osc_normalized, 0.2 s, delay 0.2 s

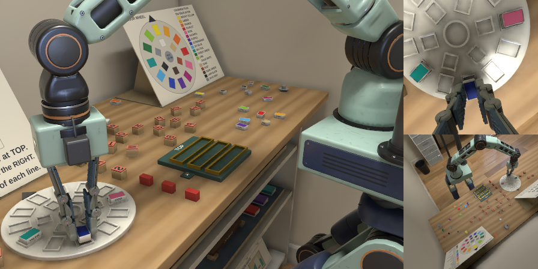R 272 542 44, 0 1 -100, -32 -95 -1, 18. Base. Camera -229 817 435, 61 -69 -40, -75 -66 0

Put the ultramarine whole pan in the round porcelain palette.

[0.004, -0.003, -0.013, 0.000, 0.000, 0.000, 0.81, 0.000, 0.000, 0.000]
